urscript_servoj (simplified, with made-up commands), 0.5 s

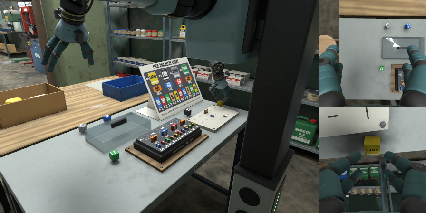R joints 60 81 -113 99 -132 57 -129, 290 -528 63, -6 -41 -91, 99 -13 -1, 38, tips 19 -27 131, 19 27 131, -19 27 131, -19 -27 131. L joints 113 86 -110 136 -108 74 -37, 436 294 368, 45 0 -89, 0 -100 0, 112, tips 19 66 131, 19 -66 131, -19 -66 131, -19 66 131. Torso joints 861. Base. Camera -220 600 491, 62 -69 -38, -74 -67 0
right: servoj([1.0495, 1.4095, -1.9775, 1.7288, -2.3035, 0.9905, -2.2446])
right: rq_move(169)
right: set_thumb([0.019, -0.027, 0.131])
right: set_index([0.019, 0.027, 0.131])
right: set_middle([-0.019, 0.027, 0.131])
right: set_ring([-0.019, -0.027, 0.131])
left: servoj([1.9669, 1.5011, -1.9139, 2.3732, -1.8830, 1.2879, -0.6533])
left: rq_move(0)
left: set_thumb([0.019, 0.066, 0.131])
left: set_index([0.019, -0.066, 0.131])
left: set_middle([-0.019, -0.066, 0.131])
left: set_ring([-0.019, 0.066, 0.131])
set_torso([0.861])
set_base([0.000, 0.000, 0.0000])

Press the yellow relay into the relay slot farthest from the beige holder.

right: servoj([1.0150, 1.3595, -1.9888, 1.6718, -2.3159, 0.9467, -2.2203])
set_base([0.000, 0.000, -0.0002])
